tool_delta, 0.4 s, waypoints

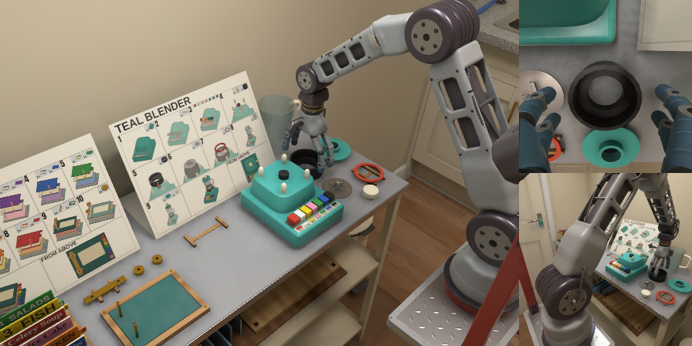R 158 866 1147, 1 100 0, -68 0 73, 119, tips 19 -67 147, 18 68 147, -18 68 147, -18 -68 147. Base. Camera 924, 2 63 77, 100 -2 0

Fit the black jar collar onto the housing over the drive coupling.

R500499522500500500476t500513502i500480503m500481503r500519503 B500500500
